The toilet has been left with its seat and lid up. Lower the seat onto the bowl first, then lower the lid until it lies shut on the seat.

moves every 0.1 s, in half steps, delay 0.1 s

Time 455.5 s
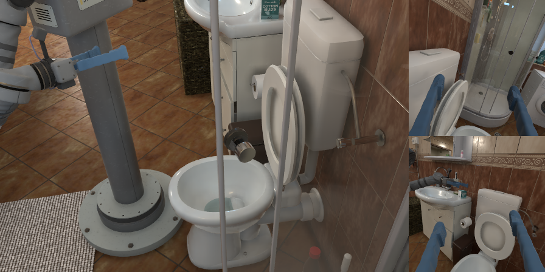C539 R437604476572507569568471433124e336645475 L516608589538508408408492461124e424631689

hold
R513504506503502503500
R534508514507506508500
R561516526511512515500
R583520533516518522500
R593524538520522527500e549526521
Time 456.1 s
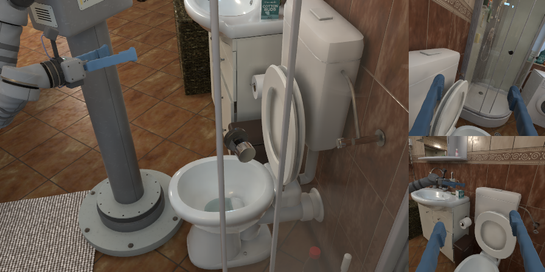C539 R446606480575508566566481427124e340647476 L516608589538508408408492461124e424631689

R596524540523524530500e554528524
R593524538523526530500e556526523
R590524535523526530500e557522519
R587524534523526530500e558518516
R585524533523526530500e562516515
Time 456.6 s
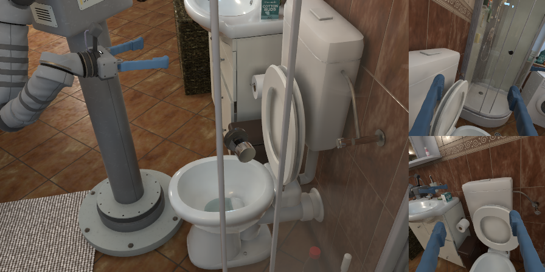C539 R466611488583516554553509416124e353653480 L516608589538508408408492461124e424631689

R582524531523526530500e566514516
R580524532523526530496e570512514
R578524531523526532500e572508514
R576524531523526532489e577506514
R573524530523526532500e579504516
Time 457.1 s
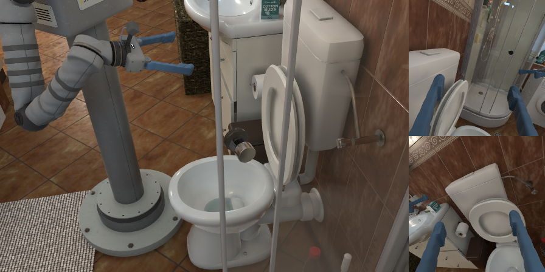C539 R484617495586528542532535412122e368655484 L516608589538508408408492461124e424631689

R573524530521526531484e582500517
R572524531521524531500e577492504
R572524531523524530491e571482485
R571526529523524530500e563472462
R569526530523524530490e557450424
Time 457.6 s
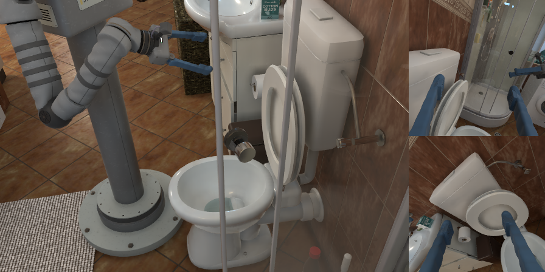C539 R500622502585542532505554416097e385653483 L516608589538508408408492461124e424631689

R567526530523524532500e555428393
R566528526523524532490e561410385
R565530525523524532500e569408405
R563530525523524530491e576416439
R564528527523524530500e580430469
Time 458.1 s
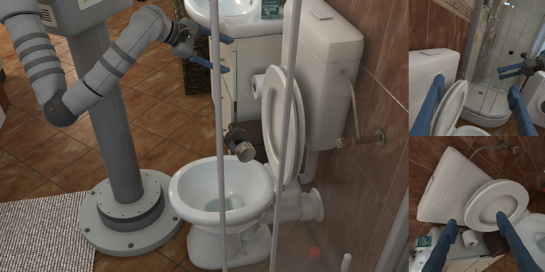C539 R515628509578557526476566429068e399636463 L516608589538508408408492461124e424631689

R563528530523524530491e583444495
R563530530523524530500e585454514
R563530530523524532494e582454519
R563532530523524532500e580448518
R563532530523524530497e578442518
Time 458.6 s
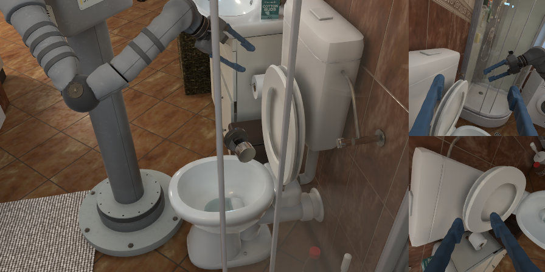C539 R529635515568570524448568448053e418624465 L516608589538508408408492461124e424631689

R561534530523524530500e572440520
R561534530523524530500e570440527
R561538530523524530500e570440533
R561540530523524530500e568442540
R560544528522524528500e565452554
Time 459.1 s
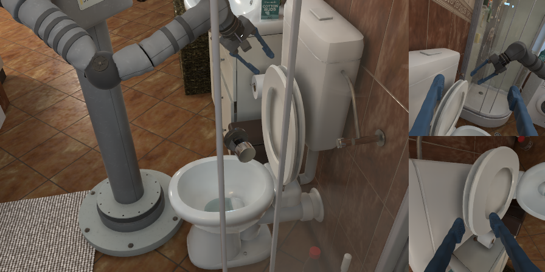C539 R543643522554580526425560471050e434611471 L516608589538508408408492461124e424631689

R558548529522524528500
R549550528518518521500
R538548525511510513500
R525534517
R513520508501502502500
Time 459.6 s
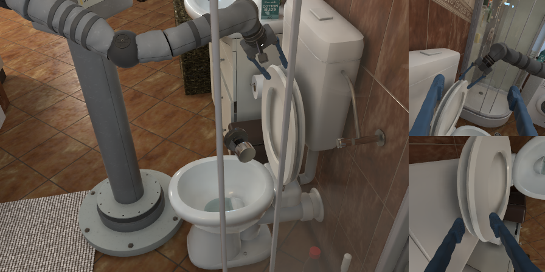C539 R553653528544585530414550487050e444606485 L516608589538508408408492461124e424631689

hold
hold
hold
R500502500
R502516499
R503530501
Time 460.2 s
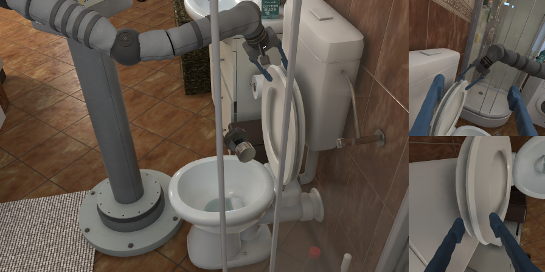C539 R554655528544585529414549487050e444606487 L516608589538508408408492461124e424631689

R503534501
R500528500
R492516501
R482508498500500500488
R467500496
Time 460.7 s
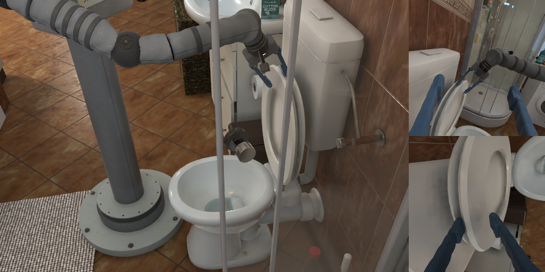C539 R553660528545585529414550487050e443609487 L516608589538508408408492461124e424631689

R451498491501500497486
R427502489e445528424
R403510486503500497500e428532410
R385522484504498499500
R374534483506496498500
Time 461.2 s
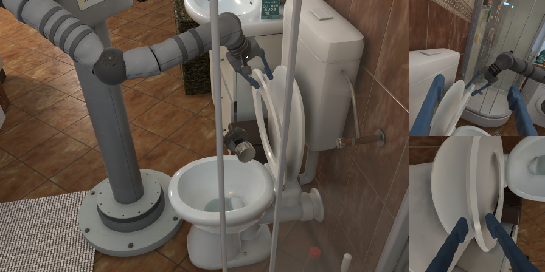C539 R536661526547583529415552488036e430616471 L516608589538508408408492461124e424631689

R374546483507496496500
R376554483508494493500
R379562484510494492500
R382566483509494490500
R385574486509494490500
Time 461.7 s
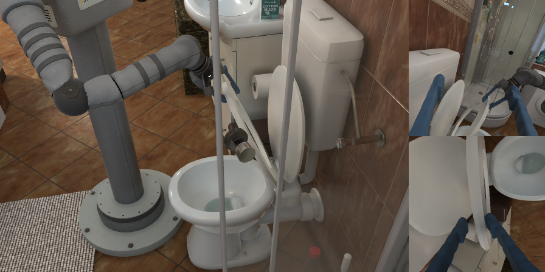C539 R509673522550579535419557488036e403629458 L516608589538508408408492461124e424631689

R390578486509494489500
R396584486509494489500
R400590485508496487500
R406596485506496485500
R409600486504498486500
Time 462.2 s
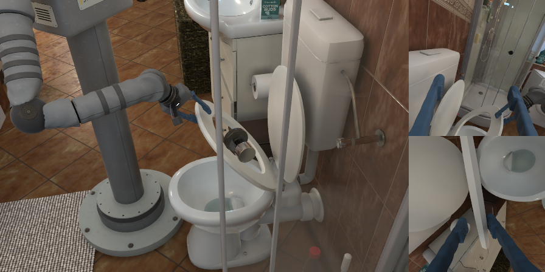C539 R486692518556572542425565489036e374637456 L516608589538508408408492461124e424631689

R416604488504498486500
R422608488504500486500
R429614490502500487500
R436612492502500487500
R449598494501500489500
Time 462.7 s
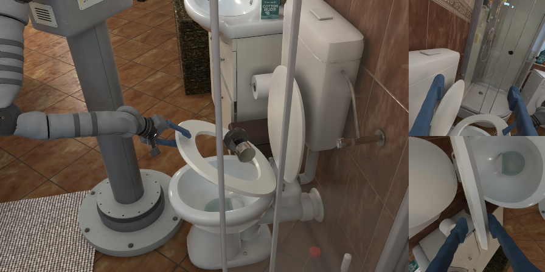C539 R469716516563564544432573490037e356641461 L516608589538508408408492461124e424631689

R462578494501500491500
R471564495500500494500e517492488
R475560494501500496500e527492485
R478558492499502498500e500514519
R481554494499502498500e472538554
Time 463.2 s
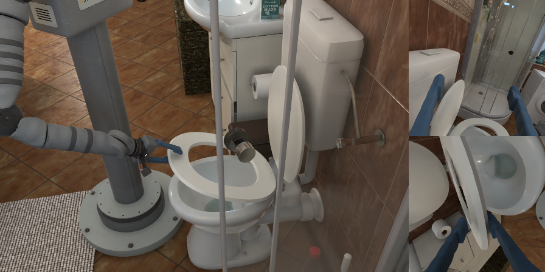C539 R462732515566561544436576490037e358641460 L516608589538508408408492461124e423631689

R483550493501500497500e458548575
R482550496501500496500e464544575
R482550496e475538570
R480564496499500496500e487538576
R477582495499500496500
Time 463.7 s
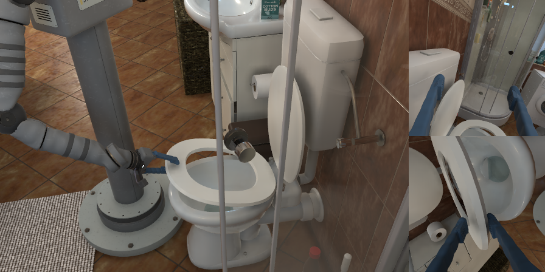C539 R458743514568559545438578491037e351651477 L516608589538508408408492461124e424631689

R477588495501500496500
R482582498
R489568499499500498500
R492558501
R494546500
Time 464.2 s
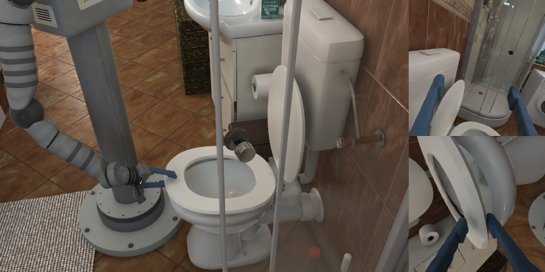C539 R455760514569556545441580492036e359658492 L516608589538508408408492461124e424631689

R494536500
R491528499
R487524498
R484522497
R482518498
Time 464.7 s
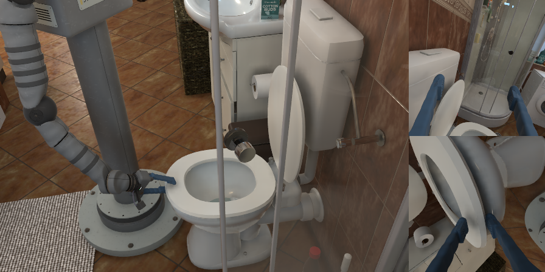C539 R453767514569556545440580492037e365659496 L516608589538508408408492461124e424631689

R480514496
R477508495
R482506496
hold
R496502499
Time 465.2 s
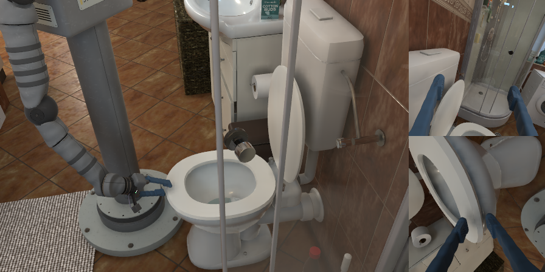C539 R449769513569557545440580491036e365659497 L516608589538508408408492461124e424631689

hold
hold
R497478499
R497452499499500503503
R501418497497500509503
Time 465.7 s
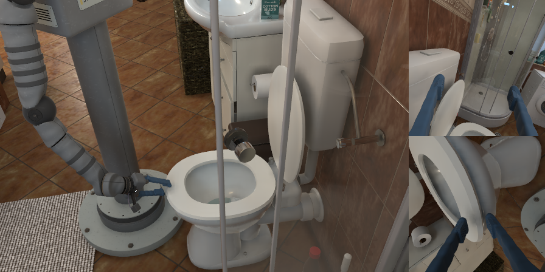C539 R448766513569558544440579491036e359658495 L516608589538508408408492461124e424631689

R511398503498500513504
R516404505498500513500
R518426509502500512500
R517444507501500510500e526454407
R516452505501500510500e540452411
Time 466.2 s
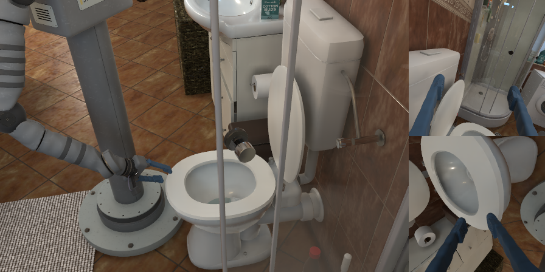C539 R451748513563565543432573490040e351648472 L516608589538508408408492461124e424631689

R516452503501500510500e542452418
R519448506501500510500
R523444507502500512503
R528440508500500513500
R531440504498500513505
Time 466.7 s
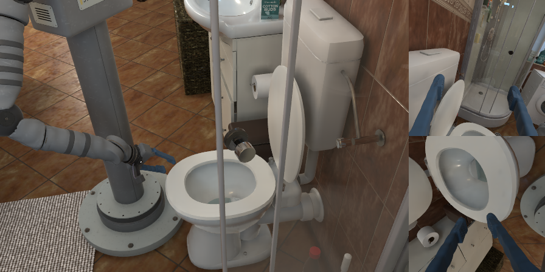C539 R456737515557570543426567490040e355642462 L516608589538508408408492461124e424631689

R542426505497500516500
R555410507496500518505
R568398509496500520500
R573394509498500520500e576484475
R577396510499500517500e588480475
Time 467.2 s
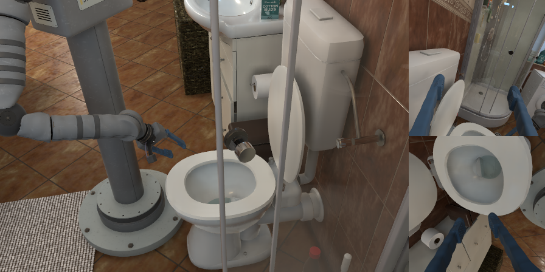C539 R468717516547578541418556488046e363641460 L516608589538508408408492461124e424631689

R580398511498500513503e594478479
R583400514497500509500
R587402515
R591404514497502503500
R594406515496502501500
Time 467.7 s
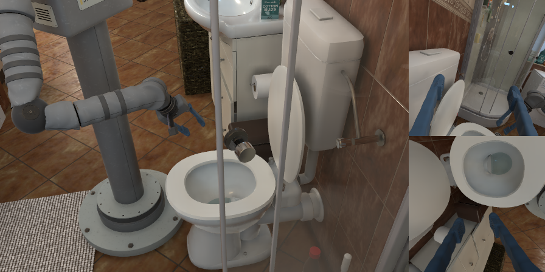C539 R486695519542582540414550488049e384636457 L516608589538508408408492461124e424631689

R596408514494504500500
R597412514491504499500
R600414515491506499500
R604418514489506497500
R606422515489506497500
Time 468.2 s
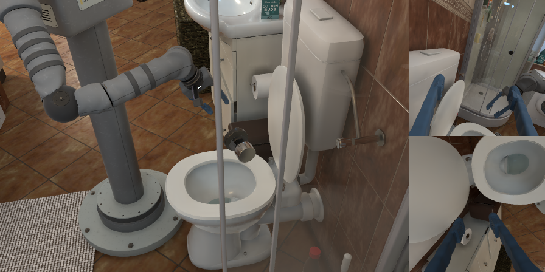C539 R508676522543584533414550488049e407628460 L516608589538508408408492461124e424631689

R608426514489506497500
R611430516489508497500e610424533
R615434514487508498500e608416540
R619442515487508498500e605412549
R621450516489508497500e599416564
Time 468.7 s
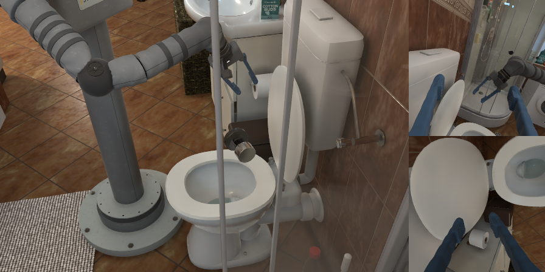C539 R533661525546586523414549487049e431613469 L516608589538508408408492461124e424631689

R621462516489506497500
R619472515491506497500
R604486514492504496500
R580496511
R549502507
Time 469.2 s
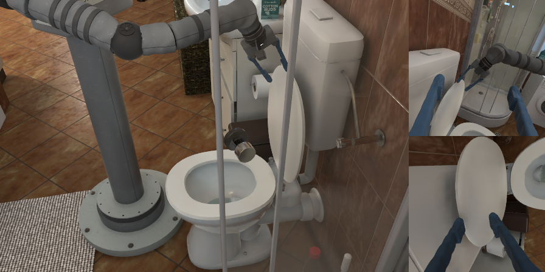C539 R557655529547587516414549487049e448599489 L516608589538508408408492461124e424631689

hold
hold
hold
hold
hold
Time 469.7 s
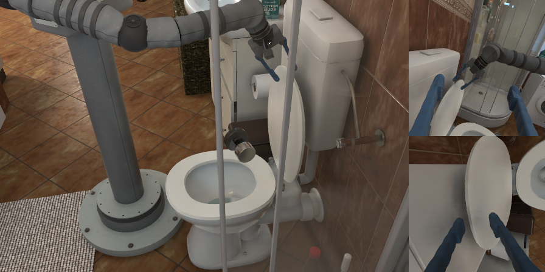C539 R560656529548586516414550487049e449599492 L516608589538508408408492461124e424631689

R506520500
R511538501
R511542501
R504530501500500500494
R489514497
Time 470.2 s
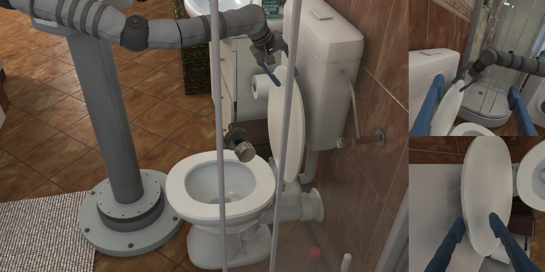C539 R561662529548586516414550487049e450600496 L516608589538508408408492461124e424631689

R469504496500500500481
R444498491
R422496488502500499500
R401500487504498499500
R385510484508496497500
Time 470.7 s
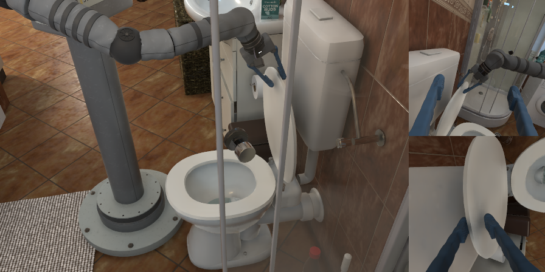C539 R549662528549586516415551488030e442606480 L516608589538508408408492461124e424631689

R376522483509494497500
R373532481513492496500
R376542483515492495500
R378550482517490494500
R383556484516490492500
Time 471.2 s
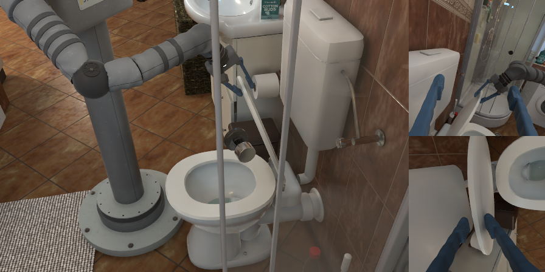C539 R522668524552582526418556488030e418619461 L516608589538508408408492461124e424631689

R385562484516488492500
R389568484516488490500
R394572485515490489500
R396578486513492489500
R401582487511492488500e379528486
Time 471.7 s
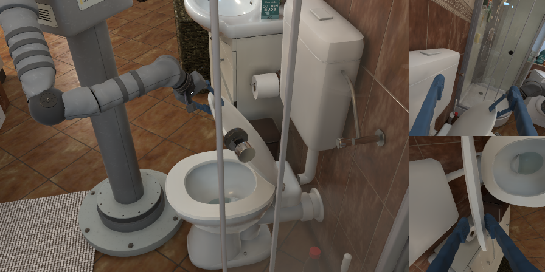C539 R497683520555574539423563489030e389630453 L516608589538508408408492461124e424631689

R407588487508494487500e388522493
R411594486506496485500e397520501
R416598488504498486500e406522510
R422602488502500487500e419520517
R429606488502500487500e437518519
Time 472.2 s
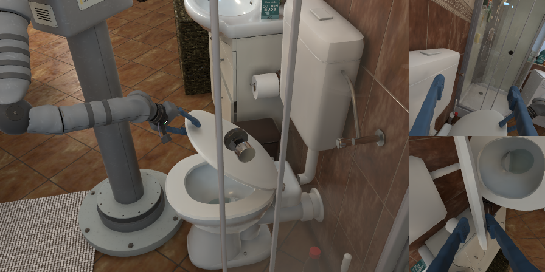C539 R478704517561566544430571490031e367635453 L516608589538508408408492461124e424631689

R433610489500500487500e455514517
R438612491501500489500e480510511
R442614492501500489500
R447616493503502491500
R451616491501502491500
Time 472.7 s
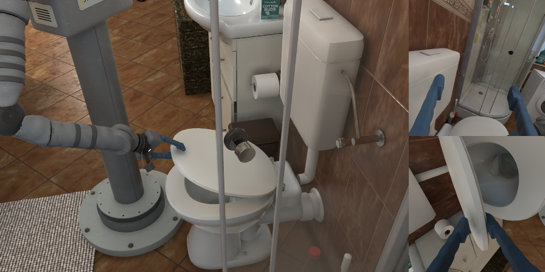C539 R464730516566560545437577491031e365637455 L516608589538508408408492461124e424631689

R459610491500502494500e558518523
R465602491498500494500e548528537
R475588494e540532544
R482574496e534532544
R491558497500500500500e527528542
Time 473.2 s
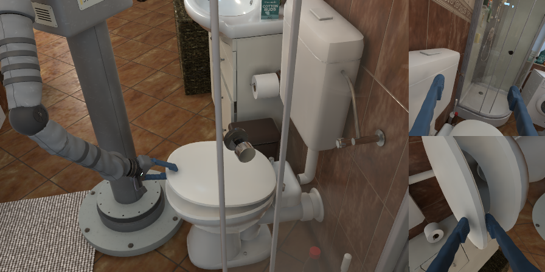C539 R457752514569557544440580491031e376642462 L516608589538508408408492461124e424631689

R492548496
R493538498
R493532498
R487524498
R482518498
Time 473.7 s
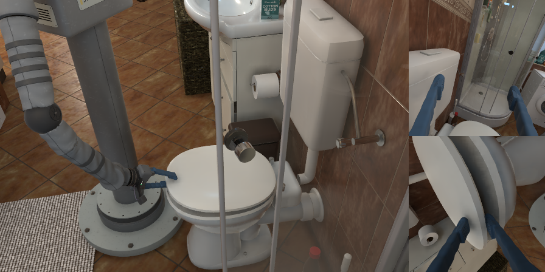C539 R456760514570556545441580492031e380647470 L516608589538508408408492461124e424631689

R475512496
R473508496
R473502496
R475500496
hold
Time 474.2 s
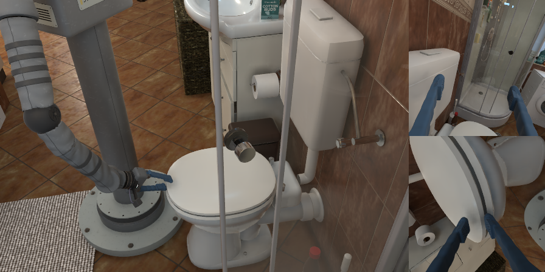C539 R450762513569557544440580491030e377647470 L516608589538508408408492461124e424631689

R491500499
hold
hold
hold
R486480496500500506510
R473458494498500513540
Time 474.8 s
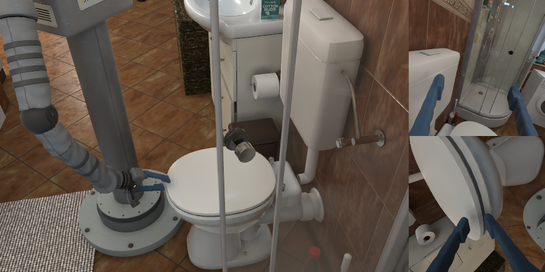C539 R449762513569557544440580492030e376647469 L516608589538508408408492461124e424631689

R461426492496500525540
R460402499494500534540
R463390502498498537540e373450450
R469390502498496537540e385466477
R478392497496498533537
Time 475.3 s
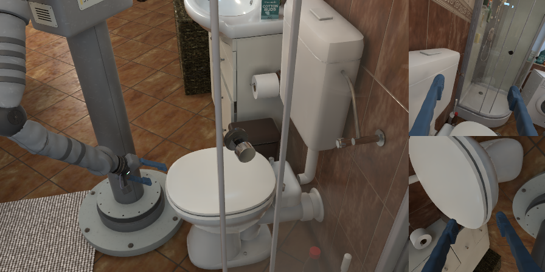C539 R441744512555572542424564490098e353636455 L516608589538508408408492461124e424631689

R486388496496500531500
R489390497496500527500
R494406500498500518500e499460465
R496432501499500511500e503470472
R498464501
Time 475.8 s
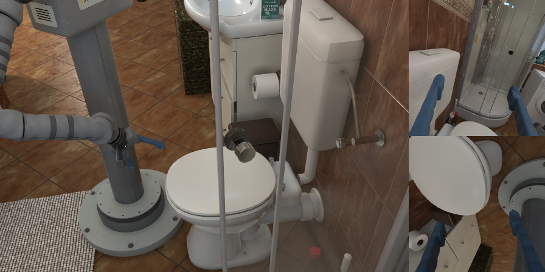C539 R438721511540583540413548487124e347628449 L516608589538508408408492461124e424631689

hold
hold
hold
hold
hold
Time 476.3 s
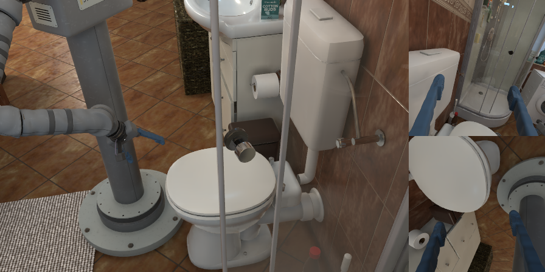C539 R438718511539583540412547488124e347627448 L516608589538508408408492461124e424631689

hold
hold
hold
hold
hold
